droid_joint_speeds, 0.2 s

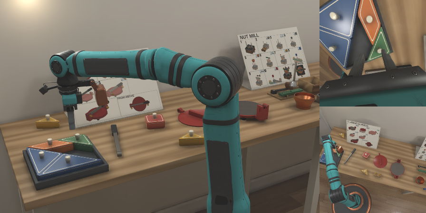R joints -79 1 96 0 82 136, 177 600 986, 0 1 -100, 84 55 0, 46. Base. Camera -957 -107 1593, 88 29 -39, 30 -95 -2

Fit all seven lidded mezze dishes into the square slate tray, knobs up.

[0.26, -0.31, 0.32, -0.03, -0.03, -0.53, 0.58, 0.000, 0.000, 0.00]
